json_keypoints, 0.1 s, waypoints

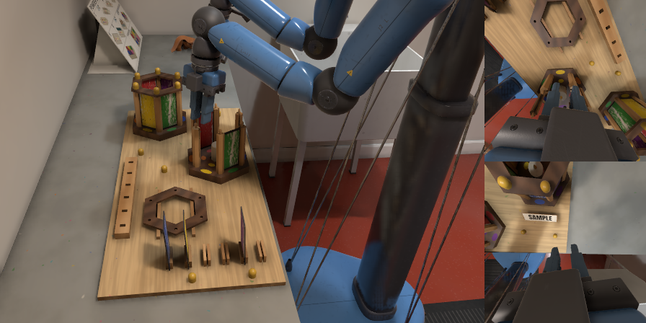R 425 -407 222, 14 -8 -99, 25 -96 11, 23. L 480 -48 202, 9 8 -99, 73 -68 1, 23. Base. Camera 521 883 726, -13 -81 -58, -99 13 4
{"right": {"points": [408.7, -397.3, 340.2, 419.6, -386.2, 219.3, 430.4, -427.0, 224.0]}, "left": {"points": [468.8, -58.4, 321.2, 495.5, -62.9, 202.4, 464.5, -33.8, 202.0]}, "base": [0.0, 0.0, 0.000]}

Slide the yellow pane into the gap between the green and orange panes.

{"right": {"points": [408.2, -398.5, 340.8, 419.0, -386.4, 220.0, 430.2, -427.1, 224.4]}, "left": {"points": [474.4, -28.0, 315.4, 500.9, -29.5, 196.5, 467.5, -3.1, 196.3]}, "base": [0.6, -0.6, 0.000]}
